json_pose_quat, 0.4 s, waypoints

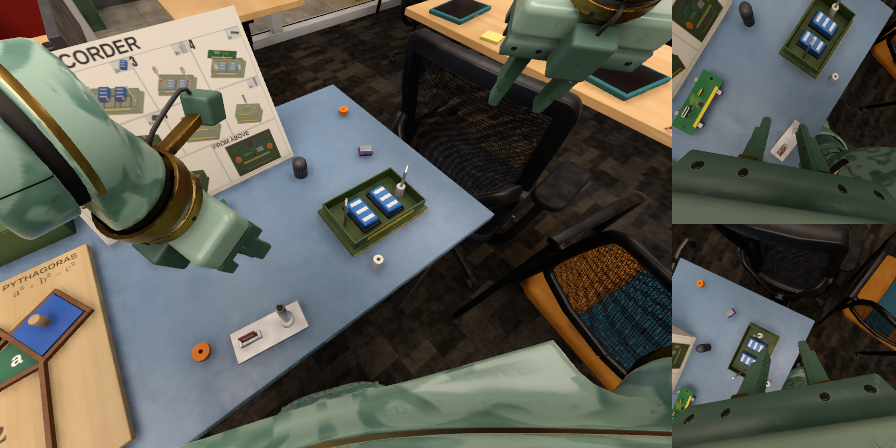R 416 -299 280, 32 -18 -93, -50 -87 0, 40. L 355 53 183, 22 -25 -94, -75 -66 0, 36. Base. Camera 173 -16 467, 53 -13 -84, -23 -97 0
{"right": {"position": [0.416, -0.299, 0.280], "rotation": [0.047, 0.949, -0.253, 0.180], "gripper": 0.040}, "left": {"position": [0.355, 0.053, 0.183], "rotation": [0.071, 0.899, -0.404, 0.157], "gripper": 0.036}, "base": [0.000, 0.000, 0.000]}

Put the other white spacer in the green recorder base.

{"right": {"position": [0.367, -0.334, 0.363], "rotation": [0.014, 0.981, -0.075, 0.176]}, "left": {"position": [0.348, -0.076, 0.101], "rotation": [0.104, 0.806, -0.565, 0.143]}}
